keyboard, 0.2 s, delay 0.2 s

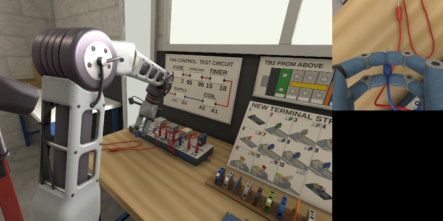R -102 329 660, -35 94 -2, -7 0 100, 0, tips 18 -7 131, 18 4 131, -18 9 131, -18 -9 130. Base. Camera 1246, 2 32 95, 100 -5 0

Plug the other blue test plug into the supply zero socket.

> a11 r4 w25 k2 e7 l9 thumb 1 1 -1 index 0 -2 -2 middle 0 -2 -2 ring 0 2 -2
